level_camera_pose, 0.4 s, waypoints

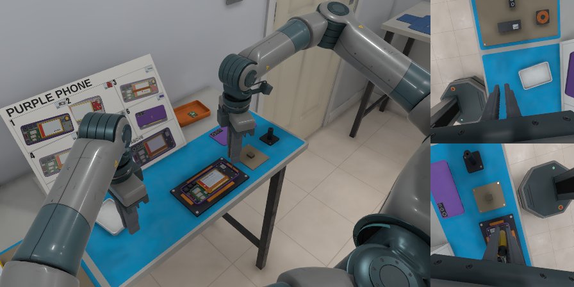R 54 617 655, 0 100 0, 33 0 -94, 14. L -184 606 422, 0 100 0, -69 0 73, 13. Base. Camera 1545, 0 66 75, 100 0 0
R513654414500600500533500406014 L454651355500600500431500573013 B500500500

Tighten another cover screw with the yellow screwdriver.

R513656413500600500434500425000
